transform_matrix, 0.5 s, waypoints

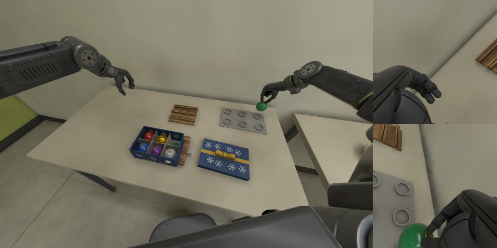R 561 -500 130, 0 0 -100, 87 50 0, 1, tips 13 28 104, 14 48 106, 5 37 58, -8 34 52, -17 33 46. L 637 150 222, 0 0 -100, -89 46 0, 38, tips 13 -14 104, 20 -64 105, 5 -64 105, -8 -34 56, -18 -33 50. Base. Camera 131 -16 527, 65 -12 -75, -18 -98 0
right matrix: -0.500 0.866 0.005 0.561 0.866 0.500 -0.004 -0.500 -0.005 0.002 -1.000 0.130; gripper: 0.001; thumb: 0.013 0.028 0.104; index: 0.014 0.048 0.106; middle: 0.005 0.037 0.058; ring: -0.008 0.034 0.052; little: -0.017 0.033 0.046
left matrix: -0.462 -0.887 0.001 0.637 -0.887 0.462 -0.004 0.150 0.003 -0.003 -1.000 0.222; gripper: 0.038; thumb: 0.013 -0.014 0.104; index: 0.020 -0.064 0.105; middle: 0.005 -0.064 0.105; ring: -0.008 -0.034 0.056; little: -0.018 -0.033 0.050
base: 0.000 0.000 0.000

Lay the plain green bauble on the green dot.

right matrix: -0.501 0.865 0.002 0.532 0.865 0.501 -0.002 -0.370 -0.003 0.001 -1.000 0.145; gripper: 0.000; thumb: 0.013 0.037 0.102; index: 0.015 0.038 0.103; middle: 0.005 0.037 0.055; ring: -0.008 0.035 0.049; little: -0.018 0.034 0.045
left matrix: -0.461 -0.887 0.002 0.637 -0.887 0.461 -0.004 0.150 0.003 -0.003 -1.000 0.222; little: -0.017 -0.033 0.050
